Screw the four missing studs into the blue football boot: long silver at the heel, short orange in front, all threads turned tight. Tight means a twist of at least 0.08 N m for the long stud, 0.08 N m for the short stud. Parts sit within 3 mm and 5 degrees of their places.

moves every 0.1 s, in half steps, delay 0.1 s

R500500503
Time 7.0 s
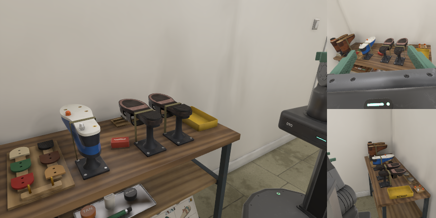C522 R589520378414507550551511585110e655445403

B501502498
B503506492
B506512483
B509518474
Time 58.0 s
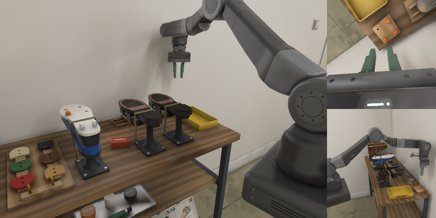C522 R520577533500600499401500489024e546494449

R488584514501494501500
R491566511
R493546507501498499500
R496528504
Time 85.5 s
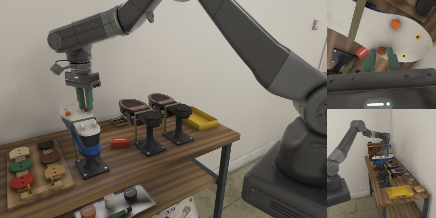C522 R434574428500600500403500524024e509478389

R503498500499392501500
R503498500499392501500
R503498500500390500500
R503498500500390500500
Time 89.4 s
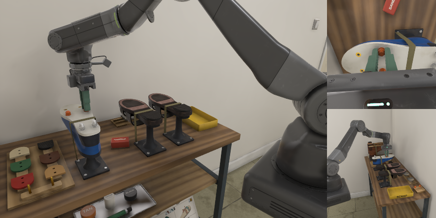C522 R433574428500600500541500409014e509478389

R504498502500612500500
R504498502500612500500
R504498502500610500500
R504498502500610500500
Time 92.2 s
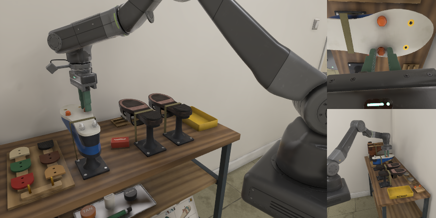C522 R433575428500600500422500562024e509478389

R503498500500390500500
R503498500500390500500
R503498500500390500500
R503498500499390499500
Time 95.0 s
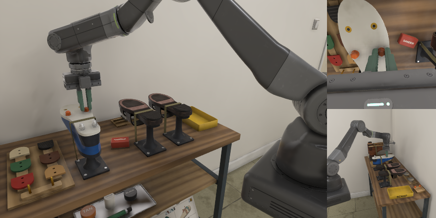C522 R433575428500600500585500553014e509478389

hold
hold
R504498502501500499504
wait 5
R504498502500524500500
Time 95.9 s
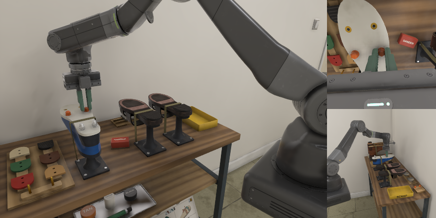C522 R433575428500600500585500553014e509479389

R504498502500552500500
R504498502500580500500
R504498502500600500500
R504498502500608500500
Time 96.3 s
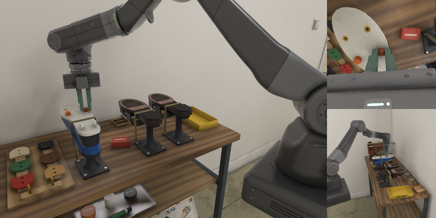C522 R433575428500600500599500510014e509478389

R504498502501610499500
R504498502501612499500
R504498502500612500500
R504498502500610500500
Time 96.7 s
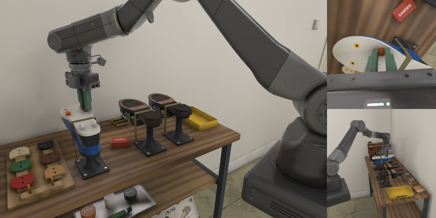C522 R433575428500600500574500433014e509478389

R504498502500610500500
R504498502500610500500
R504498502500610500500
R504498502500612500500
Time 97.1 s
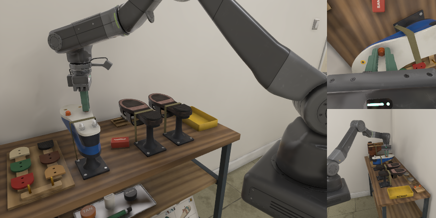C522 R433575428500600500501500400014e509478389

R504498502500612500500
R503498503500610500500
R503498503500610500500
R503498503500610500500
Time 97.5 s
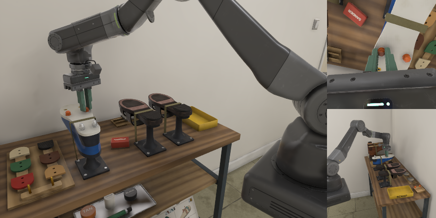C522 R433575427500600500426500432014e509478389

R503498503500610500500
R503498503500610500500
R504498502500610500500
R504498502500612500500
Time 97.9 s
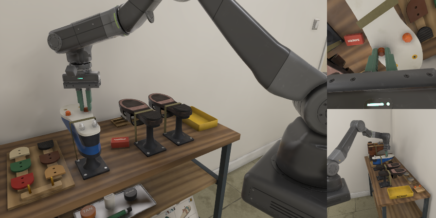C522 R433575427500600500400500509014e509478389

R504498502500612500500
R506498503500610500500
R506498503500606500500
R506498503500592500500
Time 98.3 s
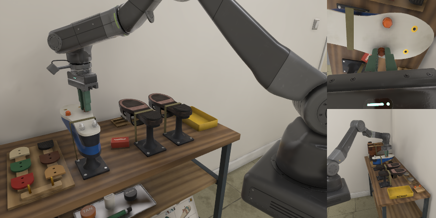C522 R433575427499600500439500580014e509478389

R504498502500574500500
R504498502500558500500
R504498502500544500500
R504498502501526499500
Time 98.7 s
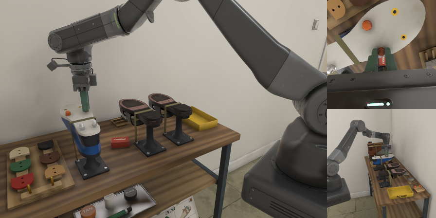C522 R434575428500600500486500599015e509478389

hold
hold
R501498501500502500510
R501498501500502500509
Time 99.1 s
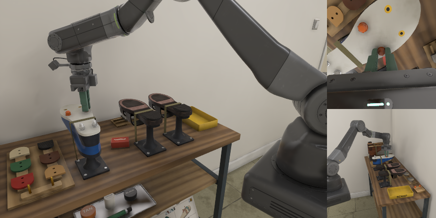C522 R434575428500600500493500600015e509479389

hold
hold
R503496500500498500500
R503486500500490500500
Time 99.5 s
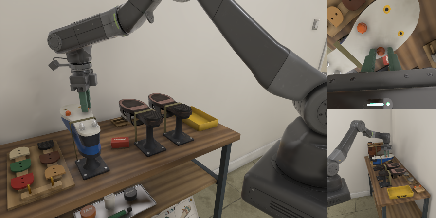C522 R434575428500600500494500600024e509479389

R503474500501482501500
R504458502501472501500
R510446507500464500500
R526450531500462500500
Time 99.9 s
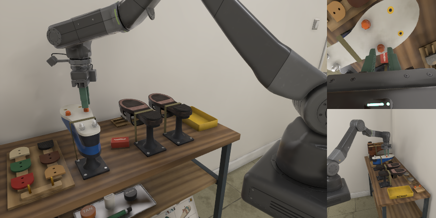C522 R434568428500600501477499597024e512475388

R542464554500462500500
R552480569499460499500
R555492575500460500500
R556498576500462500500
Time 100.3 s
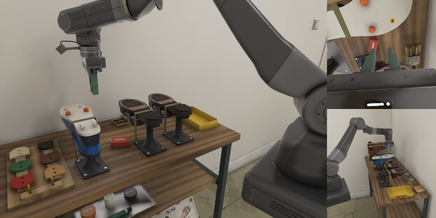C522 R443562440500600500449500586024e517471395

R558498575500462500500
R558500575500462500500
R558498575500462500500
R558498575500462500500
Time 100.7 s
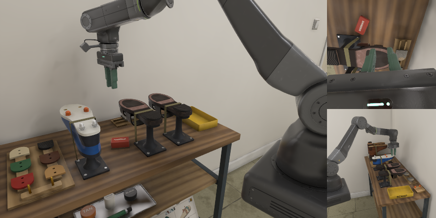C522 R455562457500600500427500568024e523470403

R558498575500460500500
R556498573500460500500
R555498575500462500500
R555498575501462499500
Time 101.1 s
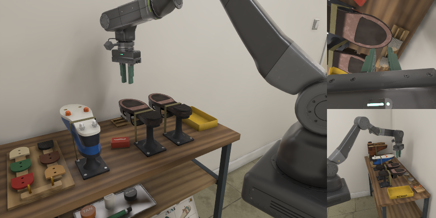C522 R467562474500600500410500543024e528471412

R558500575501462499500
R556500573500460500500
R555498575500460500500
R555498575500462500500
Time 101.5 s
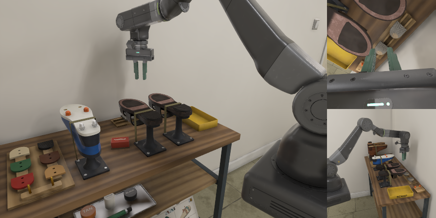C522 R479562491500600499401500515024e532474421

R556498573501462501500
R556498573501462501500
R556498573501462499500
R555500575501460499500
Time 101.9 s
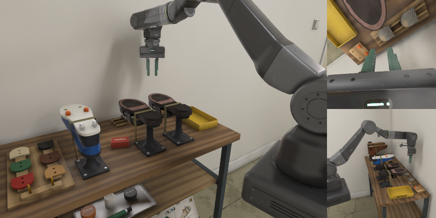C522 R491562507500600500401499486024e537479431

R554500573500460500500
R555500572500462500500
R552508569500462500500
R540536553501462499500
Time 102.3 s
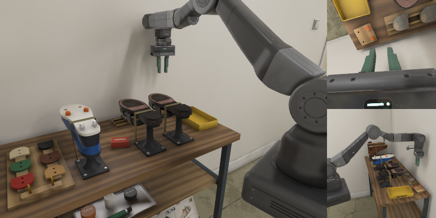C522 R503562524500600499410500457024e541488442

R526566531503460500500
R511582512501460501500
R504586502500462500500
R500586497501462499500
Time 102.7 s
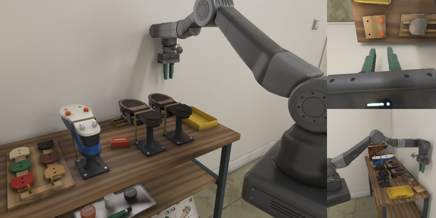C522 R508577530500600499426499432024e541497447

R499576496503462500500
R500560497501462501500
R500548497500464500500
R500534497500470500500
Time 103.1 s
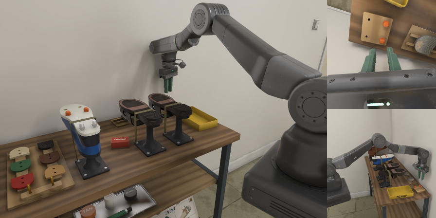C522 R508593530500600500449500414024e539502449

R500520497500480500500
R501508499500490500500
hold
hold
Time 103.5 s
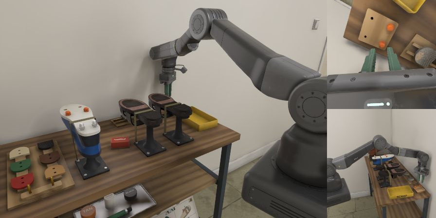C522 R508598530500600499461500408024e539504450

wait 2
R499498496
R497496494
hold
R500498497
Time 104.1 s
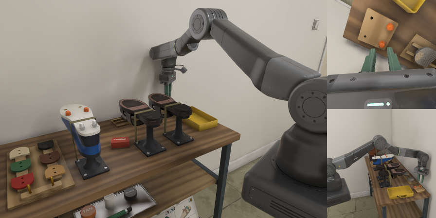C522 R507597530500600500461500408024e539504450

hold
hold
R500508497
R500518497
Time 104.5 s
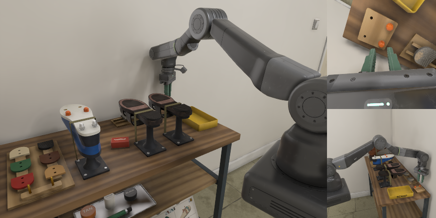C522 R507597530500600500461500408024e538504450

R501530499500502500500
R501536499
R500534497
R500526497
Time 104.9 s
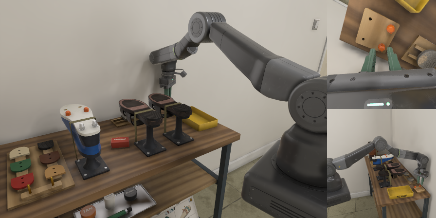C522 R507605530500600499460499408024e538508451

R500516497
R501510499
hold
hold
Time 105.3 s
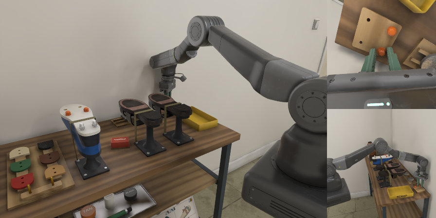C522 R507608530500600499460499408024e537510452

R500498497500500500484
hold
hold
hold
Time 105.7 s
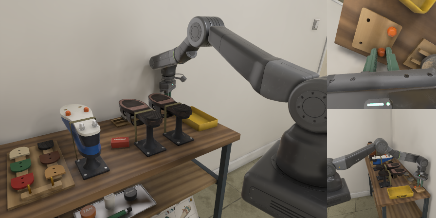C522 R507609530500600499460499408014e537510452

hold
hold
R502484496
R503468494503500500504
R506444489501496501500
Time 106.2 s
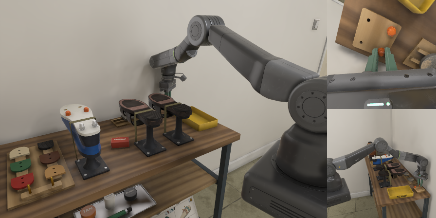C522 R508605530500600500460500408014e538507451

R508424485500490500500
R508408482499482499500
R504402478499474499500
R500406473500468500500
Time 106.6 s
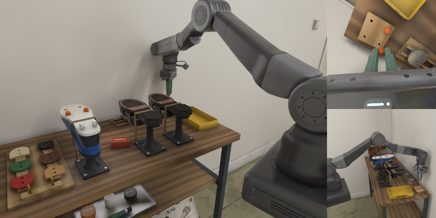C522 R509587526500600500472500404014e541494446

R493414469500464500500
R483426464500464500500
R475438458500464500500
R467446452500464500500
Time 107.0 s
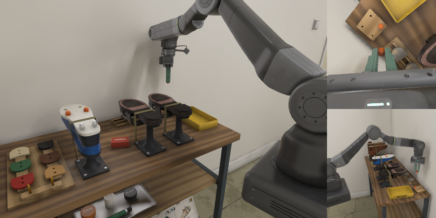C522 R506571519500600500500500400014e541482438

R461454449500464500500
R456466446500462500500
R451476444500462500500
R449482444500464500500
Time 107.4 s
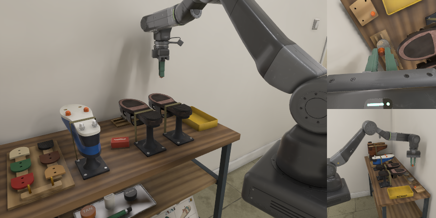C522 R496563507500600500528500404014e539476430

R446490444500464500500
R446494444500464500500
R446498444500464500500
R447500445499464501500
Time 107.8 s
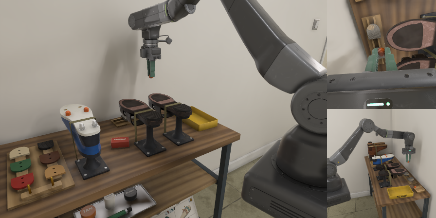C522 R484562495500600500553500415014e534473422

R447498445499464501500
R446498444500464500500
R444498445500464500500
R444498445500462500500
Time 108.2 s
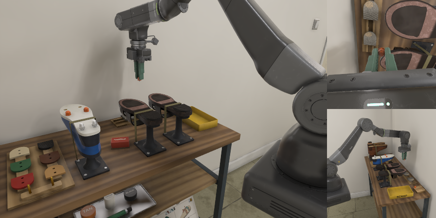C522 R471562483500600500575500433014e528473416

R447498445500462500500
R447498445500464500500
R446500447499464501500
R446500447499464501500
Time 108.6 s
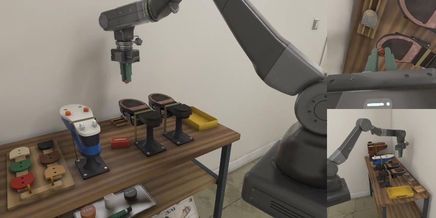C522 R459562472500600500590500457014e523474410

R447498445501464501500
R447496445501464501500
R446498444500464500500
R440500441500464500500
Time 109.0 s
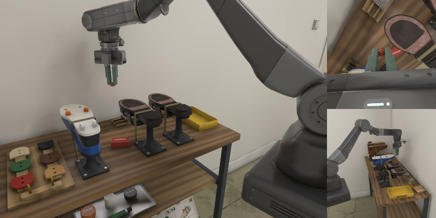C522 R447562460500600500599500484014e517477404

R436500436499464501500
R433500433499470501500
R433502433500478500500
R443502441500486500500
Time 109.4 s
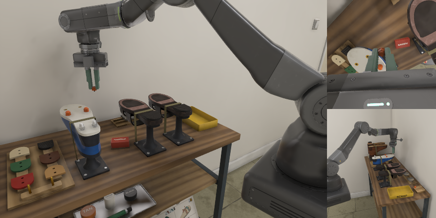C522 R432562445500600500600500507014e509483397

R457504456499492501500
R473506471500496503500
R485510484
R495504491500500500500
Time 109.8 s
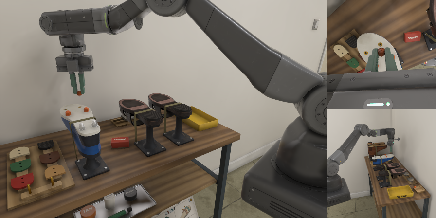C522 R424564438500600500599500511014e505487394

hold
hold
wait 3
R506500503
hold
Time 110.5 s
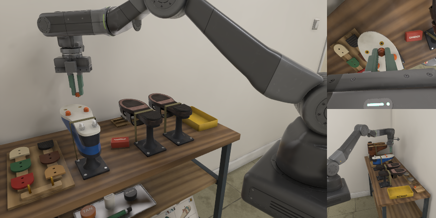C522 R424564438500600500599500511014e504488394

R504498502
hold
hold
R503504500
R503514500
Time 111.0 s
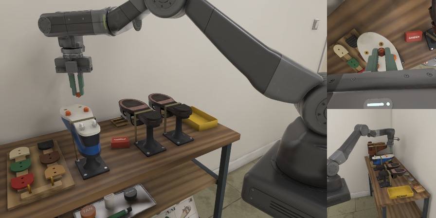C522 R424565438500600500599500511014e504488394

R503522500
R503526500
R501524499
R501520499
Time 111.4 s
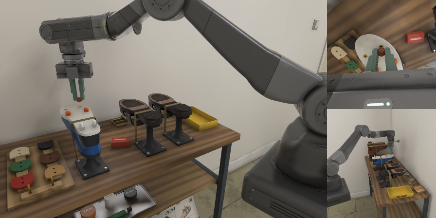C522 R424571438500600500599500511014e503490394

R503514500
R503510500
R503506500
R503504500
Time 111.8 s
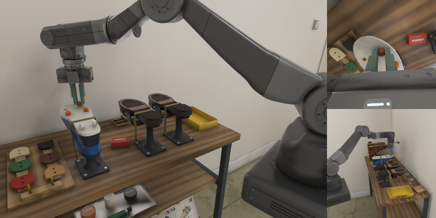C522 R424573438500600500599500511014e503490394

R503504500
hold
hold
R503500500500536500500
R503500500500574500500
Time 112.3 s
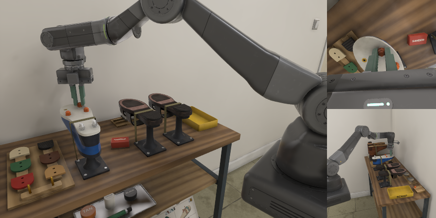C522 R424574438500600500600500507014e503491394

R503500500500596500500
R503500500500606500500
R503500500500610500500
R503500500500610500500
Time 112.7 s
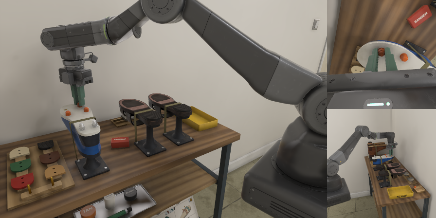C522 R424574438500600500579500438014e503491394

R503500500500610500500
R503500500500610500500
R503500500500610500500
R503500500500610500500
